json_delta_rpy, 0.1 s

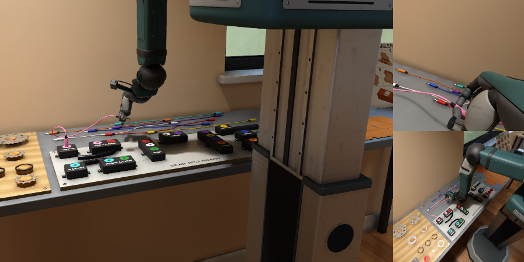R 198 -545 72, 33 -23 -91, -19 -97 18, 0, tips 18 37 105, 19 54 108, 7 44 64. Base. Camera 401 660 426, -34 -89 -31, -94 35 2

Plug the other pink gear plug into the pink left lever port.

{"arm": {"position": {"x": 13.9, "y": 8.9, "z": 3.2}, "rotation": {"roll": -2.5, "pitch": -7.8, "yaw": -2.9}}}
